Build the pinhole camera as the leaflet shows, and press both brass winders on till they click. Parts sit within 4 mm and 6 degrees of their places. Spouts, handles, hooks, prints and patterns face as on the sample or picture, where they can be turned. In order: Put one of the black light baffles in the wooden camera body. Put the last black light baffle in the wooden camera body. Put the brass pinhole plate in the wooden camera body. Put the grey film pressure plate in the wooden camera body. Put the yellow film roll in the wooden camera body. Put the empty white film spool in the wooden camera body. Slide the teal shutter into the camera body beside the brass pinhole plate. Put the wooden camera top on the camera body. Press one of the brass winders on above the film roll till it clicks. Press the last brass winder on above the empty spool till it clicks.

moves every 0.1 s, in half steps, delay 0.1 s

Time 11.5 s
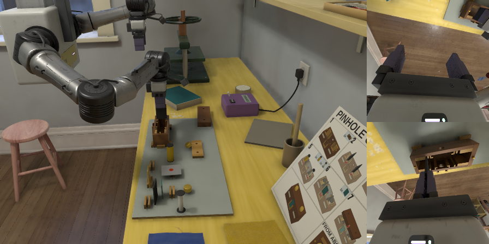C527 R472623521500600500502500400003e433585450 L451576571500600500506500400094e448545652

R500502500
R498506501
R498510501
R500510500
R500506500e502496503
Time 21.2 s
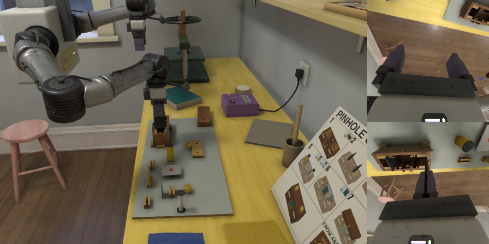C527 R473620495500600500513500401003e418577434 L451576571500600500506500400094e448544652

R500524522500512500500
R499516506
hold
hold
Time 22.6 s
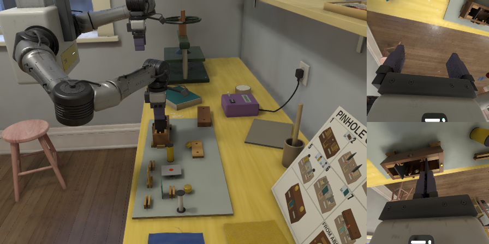C527 R472626501500600500502500400003e421581438 L451576571500600500506500400094e448544652

R500526500
R500540500
R500546500
R500542500
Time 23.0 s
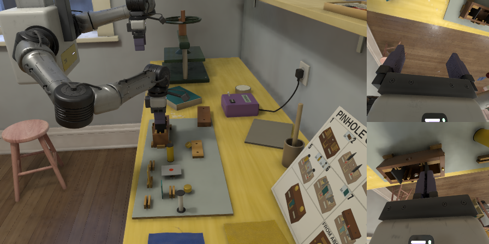C527 R472632501500600500502500400003e421583438 L451576571500600500506500400094e448544652

R500530500
R500516500
hold
R500502500
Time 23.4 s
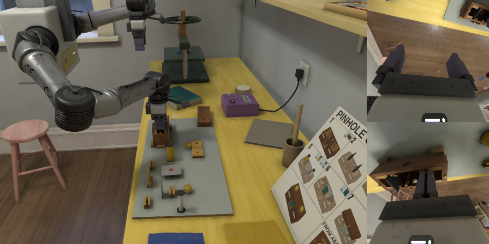C527 R472637501500600500502500400003e421585438 L451576571500600500506500400094e448544652

hold
R500502500500500500521
hold
hold
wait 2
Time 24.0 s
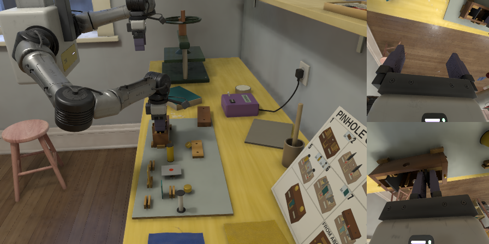C527 R472637501500600500502500400017e421585438 L451576571500600500506500400094e448545652

hold
R500496500
R500486500
R500474497500502500500
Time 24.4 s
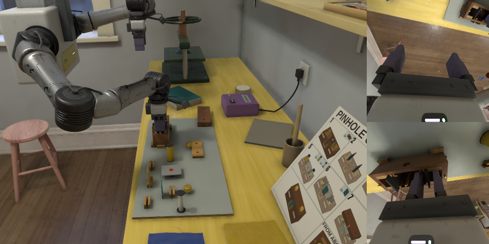C527 R472637501500600500502500400024e421585438 L451576571500600500506500400094e448544652

R499468481500514500500
R496470463500524500500
R493478449500532500500
R494488446500536500500
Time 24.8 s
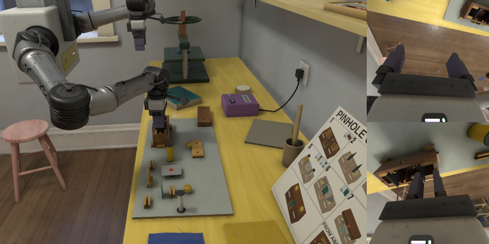C527 R472631496500600500490500400024e419583436 L451576571500600500506500400094e448544652

R494496443500538500500
R497498443500538500500
R496498442500538500500e466480475
R494498443500538500500e468480478
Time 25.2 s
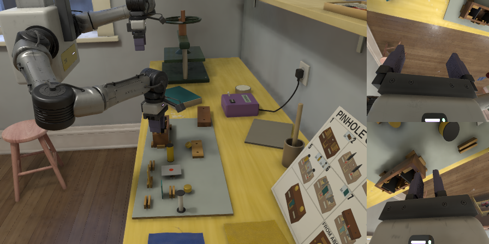C527 R471630485500600500463500407024e411580430 L451576571500600500506500400094e448544652

R494500443500538500500e466484480
R496500445500538500500e467484481
R496500445500538500500
R496500445500538500500
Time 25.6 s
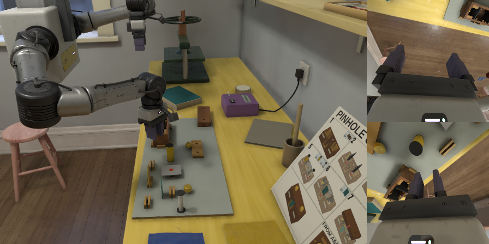C527 R470629473500600500439500421024e404576426 L451576571500600500506500400094e448545652

R494500443500536500500
R494500443500536500500
R494500443500538500500
R496500445500538500500
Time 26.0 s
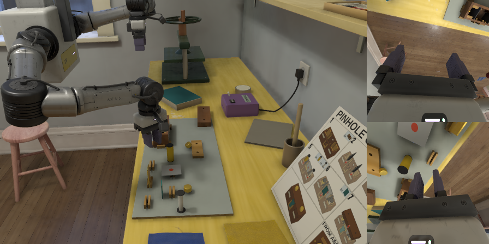C527 R469629461500600500420500440024e398573423 L451576571500600500506500400094e448545652

R496500445500538500500
R496500445500538500500
R494500443500538500500
R494502443500536500500
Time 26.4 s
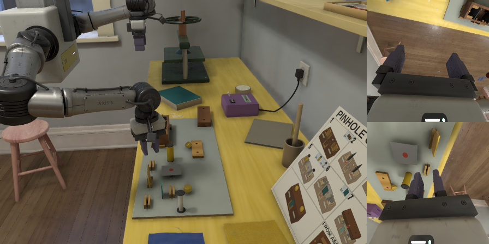C527 R468629449500600500407500464024e393571421 L451576571500600500506500400094e448545652

R496504445500536500500
R496508449500534500500
R496510463498526501500
R497512478498516501500
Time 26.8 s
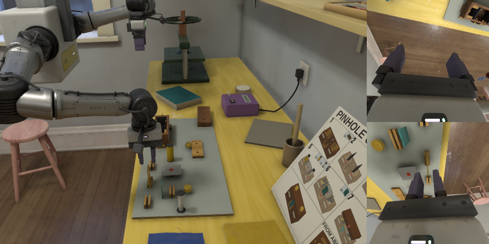C527 R467631438500600500401500489024e389569420 L451576571500600500506500400094e448545652

R499508491
R500504497
hold
R500500500
hold
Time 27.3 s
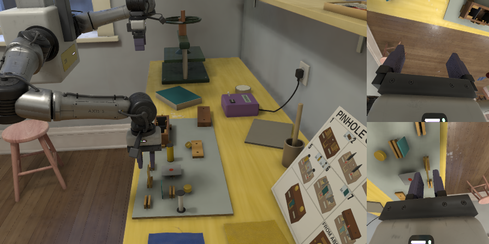C527 R466632436500600500400500493024e388569420 L451576571500600500506500400094e448545652

R497506500500504500500
R497512500500508500500
R496522501500508500500
R497528502
R498526501500502500500
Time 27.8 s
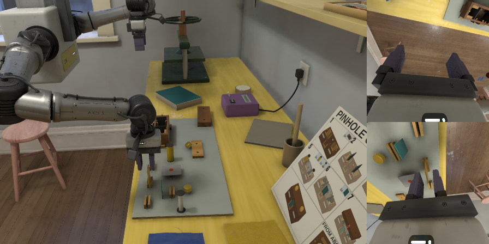C527 R466634436500600500400500498024e388569420 L451576571500600500506500400094e448545652

R500518500
hold
R499504498
hold
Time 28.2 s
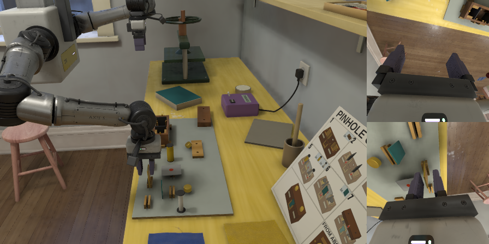C527 R466638436500600500400500498024e389571420 L451576571500600500506500400094e448545652

hold
R500500500500500500476
hold
hold
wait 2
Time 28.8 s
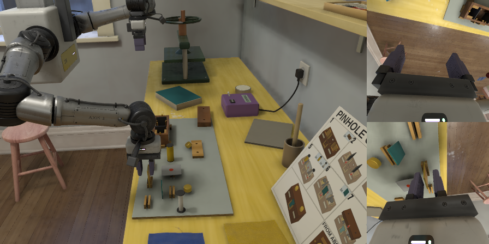C527 R466639436500600500400500499022e389571420 L451576571500600500506500400094e448545652

hold
hold
R496500501500500500500
R494498499
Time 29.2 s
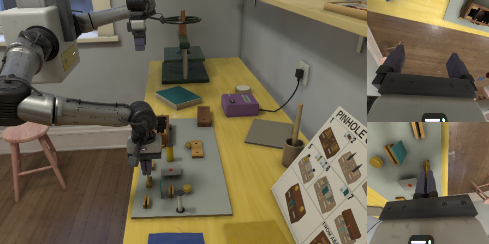C527 R466638436500600500400500499002e389571420 L451576571500600500506500400094e448545652

R496486501
R496470501
R497442507
R498422518
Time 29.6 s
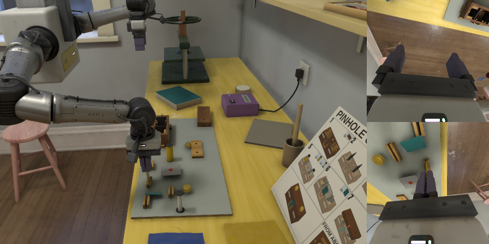C527 R466634436501600500400501499002e388570419 L451576571500600500506500400094e448545652

R500422546
R503436574
R503462595
R503484605
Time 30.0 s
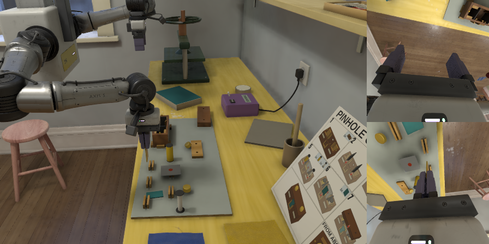C527 R466619447500600500400500499002e388568419 L451576571500600500505500400094e448545652

R501496607e545516515
R502498608e553516519
R504500607
R502502608
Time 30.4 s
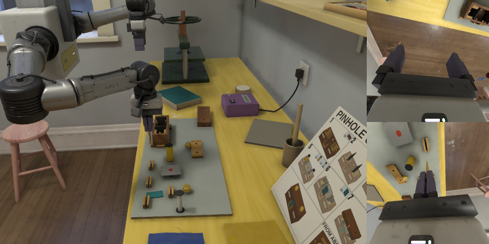C527 R466618470500600500400500499002e398571423 L451576571500600500506500400094e448545652

R502500608
R502500608
R504500607
R503502605
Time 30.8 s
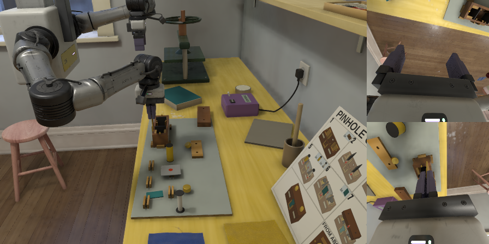C527 R467619493500600500400500499002e411577430 L451576571500600500506500400094e448545652

R501510592e561520550
R501518575
R501524543
R500524517
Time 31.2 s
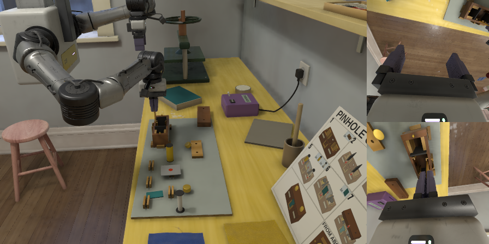C527 R467621510500600500400500499002e424582440 L451576572500600500506500400094e448545652

R498516501
hold
hold
hold
R501502494
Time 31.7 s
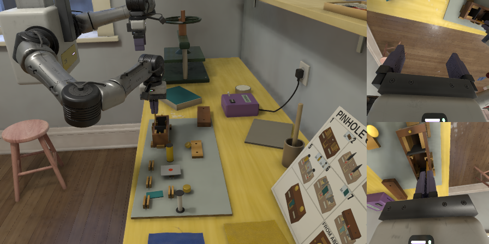C527 R467624511500600500400500499002e425584441 L451576571500600500505500400094e448545652

R501504492501502502500
R500508493
R500510497
R500508500
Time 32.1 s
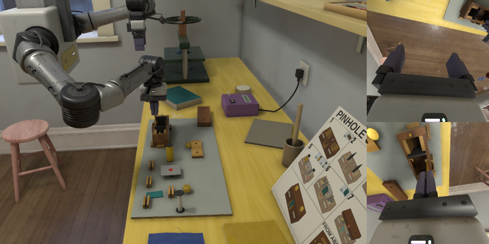C527 R467625510499600501400499500002e424584441 L451576571500600500506500400094e448545652

hold
hold
R500512500
R500526500
R500540500
